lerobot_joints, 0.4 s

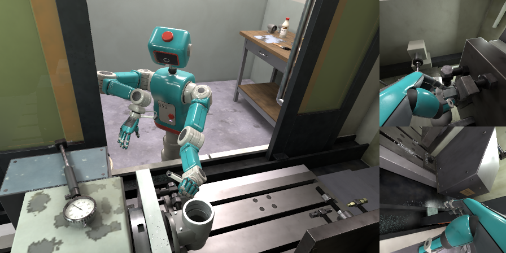R joints 111 16 -90 103 -112 88 -93, 374 23 979, 0 0 -100, 100 0 0, 63, tips 10 -8 81, 14 69 82, 3 70 83, -8 70 80, -19 69 68. L joints 70 10 41 40 109 -29 -111, 574 320 1051, 100 -2 -9, -9 -34 -94, 7, tips 10 -20 82, 10 -44 83, 4 -29 42, -6 -28 37, -14 -28 34. Torso joints 306. Camera 953 507 1568, -75 -33 -57, -45 89 7
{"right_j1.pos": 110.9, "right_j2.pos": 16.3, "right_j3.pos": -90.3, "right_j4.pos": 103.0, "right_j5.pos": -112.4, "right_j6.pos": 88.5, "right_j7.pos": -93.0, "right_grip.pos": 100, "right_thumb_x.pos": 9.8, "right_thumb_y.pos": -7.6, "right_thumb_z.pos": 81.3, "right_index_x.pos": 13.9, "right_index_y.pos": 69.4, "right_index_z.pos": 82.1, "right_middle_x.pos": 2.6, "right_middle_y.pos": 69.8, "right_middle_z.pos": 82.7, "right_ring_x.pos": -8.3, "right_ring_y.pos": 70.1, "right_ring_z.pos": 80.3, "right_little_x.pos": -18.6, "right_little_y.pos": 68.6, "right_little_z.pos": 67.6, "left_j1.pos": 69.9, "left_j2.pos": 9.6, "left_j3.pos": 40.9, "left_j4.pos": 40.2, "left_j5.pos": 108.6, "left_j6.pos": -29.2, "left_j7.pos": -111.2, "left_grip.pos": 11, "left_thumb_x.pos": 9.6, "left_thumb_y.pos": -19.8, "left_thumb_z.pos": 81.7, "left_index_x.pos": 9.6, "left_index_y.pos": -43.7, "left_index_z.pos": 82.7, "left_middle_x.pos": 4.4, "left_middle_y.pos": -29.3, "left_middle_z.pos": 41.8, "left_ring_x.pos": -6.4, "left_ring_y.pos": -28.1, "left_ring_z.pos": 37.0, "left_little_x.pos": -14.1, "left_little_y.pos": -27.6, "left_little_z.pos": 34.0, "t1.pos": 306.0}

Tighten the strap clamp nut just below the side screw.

{"right_j1.pos": 110.9, "right_j2.pos": 16.3, "right_j3.pos": -90.3, "right_j4.pos": 103.0, "right_j5.pos": -112.4, "right_j6.pos": 88.4, "right_j7.pos": -93.0, "right_grip.pos": 100, "right_thumb_x.pos": 9.8, "right_thumb_y.pos": -7.6, "right_thumb_z.pos": 81.3, "right_index_x.pos": 13.9, "right_index_y.pos": 69.4, "right_index_z.pos": 82.1, "right_middle_x.pos": 2.6, "right_middle_y.pos": 69.8, "right_middle_z.pos": 82.7, "right_ring_x.pos": -8.3, "right_ring_y.pos": 70.0, "right_ring_z.pos": 80.3, "right_little_x.pos": -18.6, "right_little_y.pos": 68.6, "right_little_z.pos": 67.6, "left_j1.pos": 69.8, "left_j2.pos": 9.6, "left_j3.pos": 40.9, "left_j4.pos": 40.3, "left_j5.pos": 108.5, "left_j6.pos": -29.5, "left_j7.pos": -111.4, "left_grip.pos": 8, "left_thumb_x.pos": 9.4, "left_thumb_y.pos": -18.6, "left_thumb_z.pos": 81.7, "left_index_x.pos": 9.7, "left_index_y.pos": -44.7, "left_index_z.pos": 82.7, "left_middle_x.pos": 4.4, "left_middle_y.pos": -29.4, "left_middle_z.pos": 42.3, "left_ring_x.pos": -6.5, "left_ring_y.pos": -27.4, "left_ring_z.pos": 37.4, "left_little_x.pos": -13.9, "left_little_y.pos": -27.6, "left_little_z.pos": 34.1, "t1.pos": 306.0}
